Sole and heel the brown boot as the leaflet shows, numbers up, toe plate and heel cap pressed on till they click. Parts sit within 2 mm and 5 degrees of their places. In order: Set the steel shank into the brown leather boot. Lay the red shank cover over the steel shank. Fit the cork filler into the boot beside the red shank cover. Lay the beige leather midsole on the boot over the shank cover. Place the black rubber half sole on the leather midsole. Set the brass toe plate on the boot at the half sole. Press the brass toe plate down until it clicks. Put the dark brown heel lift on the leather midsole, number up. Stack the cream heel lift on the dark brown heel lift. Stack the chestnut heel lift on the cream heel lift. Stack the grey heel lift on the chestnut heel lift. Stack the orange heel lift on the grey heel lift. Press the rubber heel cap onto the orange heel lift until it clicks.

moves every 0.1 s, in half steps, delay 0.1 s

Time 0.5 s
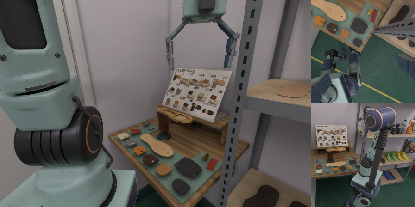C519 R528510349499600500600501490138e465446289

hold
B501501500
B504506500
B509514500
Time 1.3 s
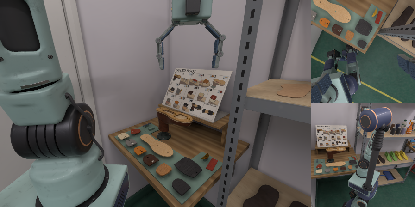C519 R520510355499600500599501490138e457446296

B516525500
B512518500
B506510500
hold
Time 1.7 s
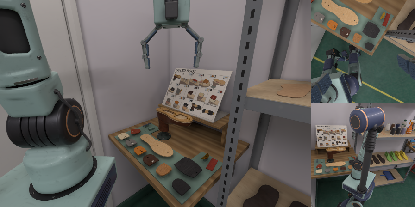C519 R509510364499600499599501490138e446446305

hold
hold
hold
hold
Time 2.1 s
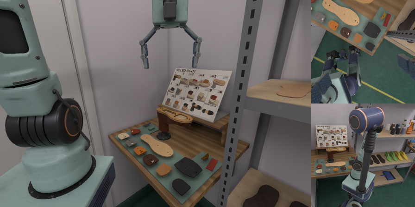C519 R510510363499600500599501490138e446446304

hold
R496506507500502500500
R491514518500504500460
R485528535500506500460
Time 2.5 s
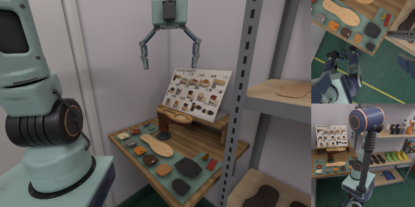C519 R509512365499600500599501488138e446446305

R481540553500508500460
R473552568500512500460
R469560577500514500460
R466564580502514500460
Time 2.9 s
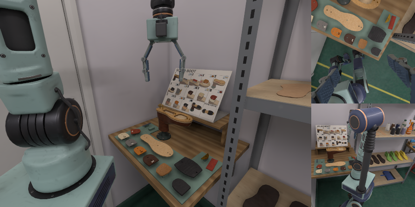C519 R504521377499600499598501481099e445445312

R468562581502516499460
R468562581502516499460
R467564583502514500468
R468564581502514500500
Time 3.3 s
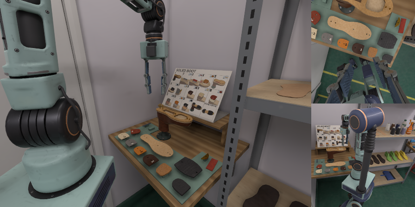C519 R497535394499600499595500470041e444444326

R468562581502514499500
R465562582502514499500
R467562583502516500500
R468564581502516500500
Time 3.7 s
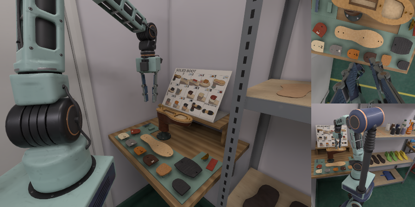C519 R489549411499600499592500460031e441447344

R468564581502514499500
R468562581502514499500e478536579
R470562581502514500500
R472564582502514500500
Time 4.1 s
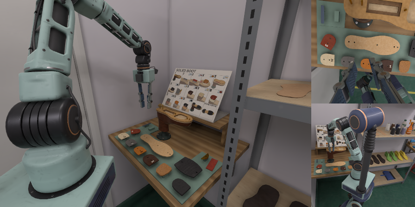C519 R481564431500600499585500448031e436456368

R474564582502514500500
R476566583504516499500
R476566583504516499500
R478566581502514500500
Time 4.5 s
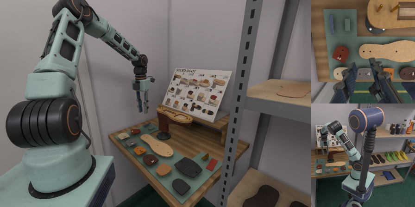C519 R475579448500600500579500438031e434468384

R482568582502514500500
R488568582502514500500
R492568582502514499500
R498570582502514499500
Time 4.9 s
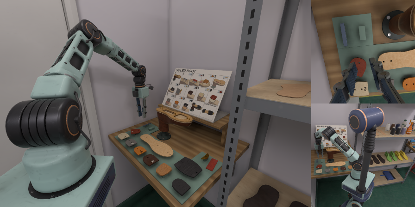C519 R472592464500600499573500431031e434481395

R506570578502514500500
R516562568504514501500
R524550553504510499500
R522532536502508499500
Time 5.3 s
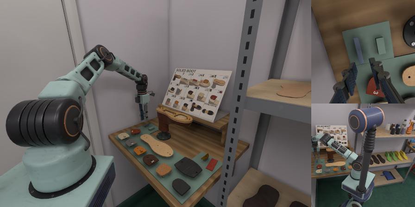C519 R474608481500600499564499424031e440505407

R518518521
R510506509502502500500
hold
R500500500
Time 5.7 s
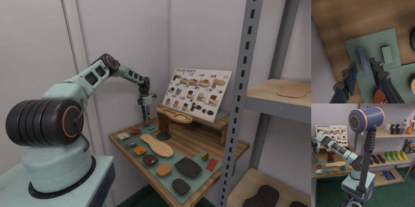C519 R477610483500600500562500422031e443510409

hold
hold
R500508498500502500500
R501518496
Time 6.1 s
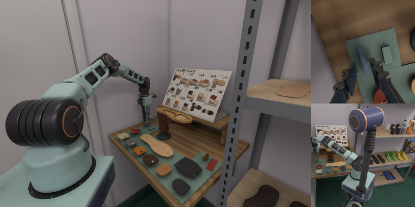C519 R477611483500600500562500422031e443510409

R499524498500502500500e493514504
R500524500
R500518500
R502512500
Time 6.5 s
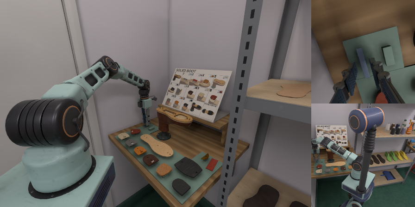C519 R477616483500600500561500421031e442513410

hold
hold
R500500500500500500476
hold
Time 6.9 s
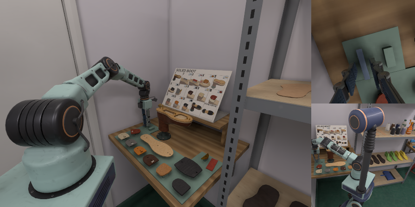C519 R477616483500600500561500421031e442513410

hold
hold
hold
hold
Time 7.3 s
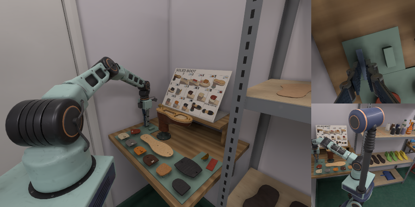C519 R477616483500600500561500421012e442513410

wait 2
R500488500
R500472498500502500500
R500448498500514500500
R503428497500528500500
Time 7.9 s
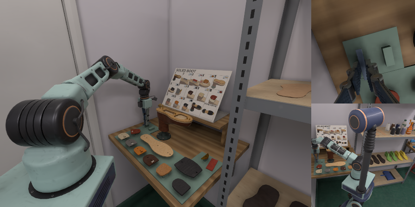C519 R477613483500600500561500421012e442511409

R506406491500538500500
R512396486500544500500
R517390482500548500500
R523396475498548500500
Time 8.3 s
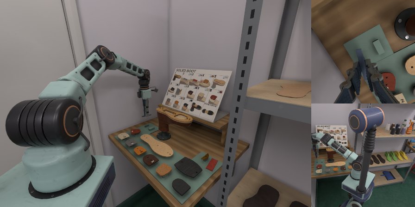C519 R478591481500600501533500406012e440497404

R529400464500546502500
R538406456500546502500e498452475
R546414447500548500500
R552426441498548500500
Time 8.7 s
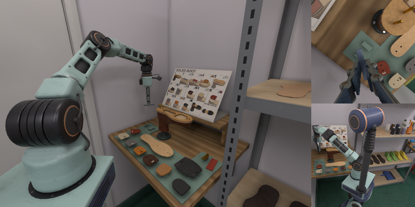C519 R486570472500600501498501400012e439486398

R560438430498548500500
R568452424498548500500
R569466422500546500500
R569480422500546500500
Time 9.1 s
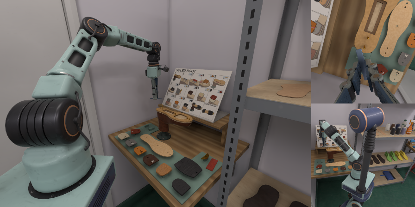C519 R499558457500600500462500407012e442477391

R566506426498544500500
R557532436498542500500
R540556456498538500500
R525568473500534500500
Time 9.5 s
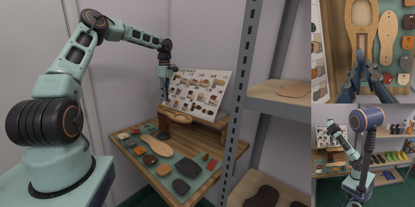C519 R513561443500600500434500425012e445476390

R511556490500524500500
R503534497500516498500e492516515
R498514500
hold
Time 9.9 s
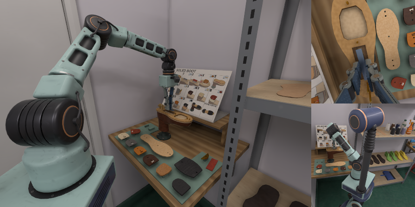C519 R515571440500600500423500437012e444479393

R500500500
hold
hold
R501500504500502500500
R500502508500504500500
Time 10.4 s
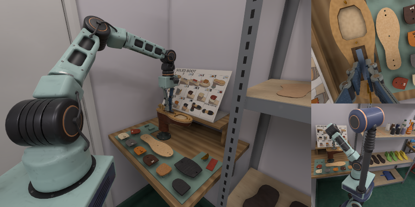C519 R515571440500600500423500437012e444479393

hold
R500504502
R500508500
R500512498
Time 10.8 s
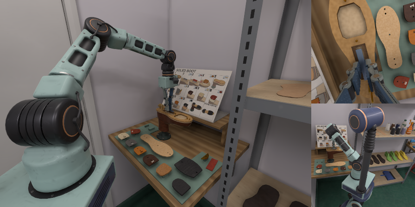C519 R515572442500600500422500438012e445480394

R500512498
R500508500
hold
hold
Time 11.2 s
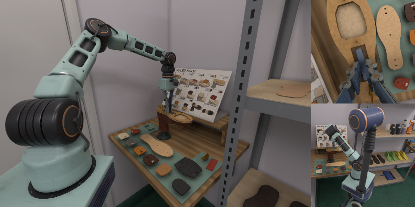C519 R515574441500600500422500438012e445480394

R500500500
hold
R500500500500500500510
R500500500500500500508
hold
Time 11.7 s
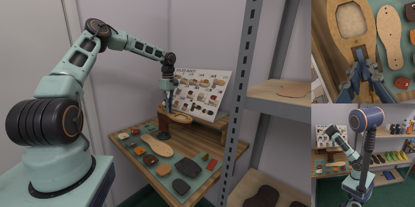C519 R515574442500600500422501438020e445480394

hold
hold
hold
R500492498
R501480496500498500518
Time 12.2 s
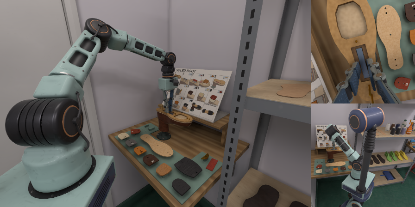C519 R515574441500600500422500438020e445480394

R508460485500488500500
R517448471498474500500
R532452446500462500500
R541466426500454502500
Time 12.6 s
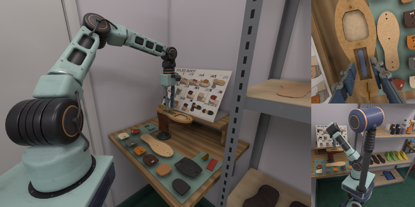C519 R517565437501600500431501428038e447474389

R549482411498452501500
R551494410498450500500
R549506409498450500500
R550512407498450500500e532482469
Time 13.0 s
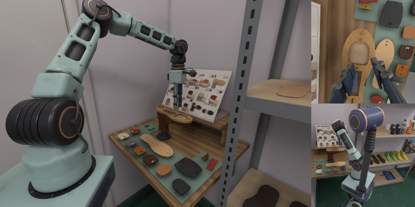C519 R526562421500600500457500410038e452468382

R549518409498452500500e536488472
R550522413498452500500e540492473
R550532415500450500500e545496476
R549542419500450500500e548502479
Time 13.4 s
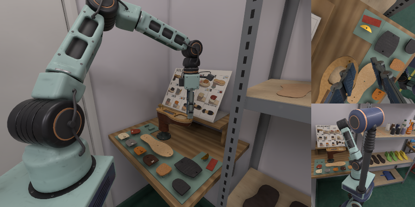C519 R538566401500600500493500400038e460465375

R547554425498450500500e554510482
R543566432498450500500
R538576446498450500500
R533586457498452500500
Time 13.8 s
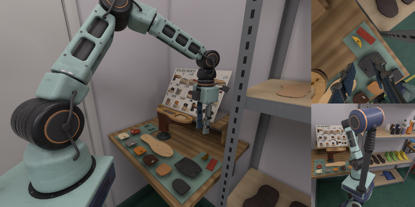C519 R548577385500600500530500405038e472467371

R528594470500452498500
R523594481500452498500
R517584490500458498500
R513572497500464500500
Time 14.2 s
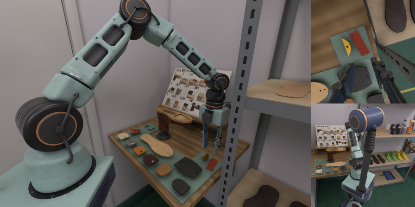C519 R555599378500600500565500424038e488476370

R508550502500476500500
R503530503500486498500
R500512500500494498500
hold
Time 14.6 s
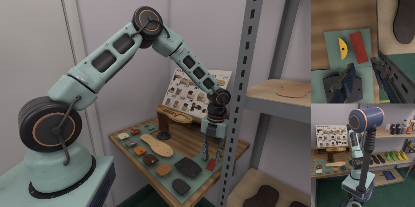C519 R556609378500600500577500436038e492480370

hold
hold
R501506506
R502514509
R502524507
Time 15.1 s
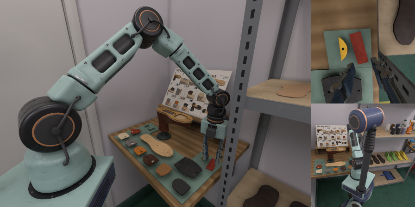C519 R556610379500600500577500436038e493481371

R501530502
R500534500e509522513
R500534500e509522513
R500526500e509516506
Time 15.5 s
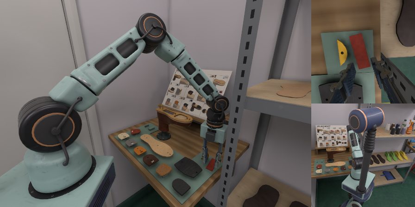C519 R557616379500600500577500436038e494485372

R502514500e506508499
R500506500
hold
hold
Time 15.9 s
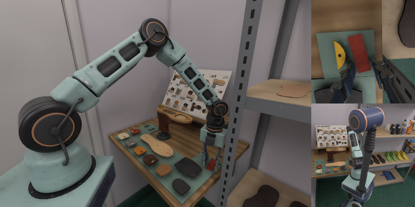C519 R557620379500600500577500436038e496487373

R500500500500500500483
hold
hold
hold
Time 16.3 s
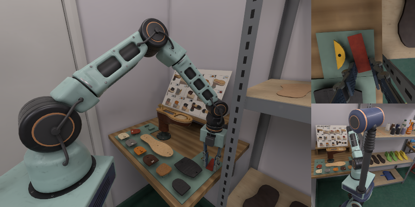C519 R557620379500600500577500436030e496487373

hold
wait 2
R500500500500500500490
hold
hold
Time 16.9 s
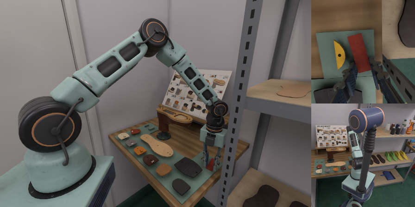C519 R557620379500600500577500436029e496487373

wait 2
R500490500
R500476502
R498452501500502500500
R497434503500506500500
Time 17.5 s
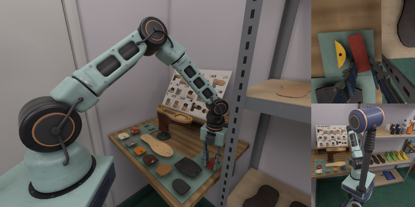C519 R556616379500600500577500436029e494484372

R494414507500522500500
R490404514500538502500
R486398521500546502500
R483400529500546500500
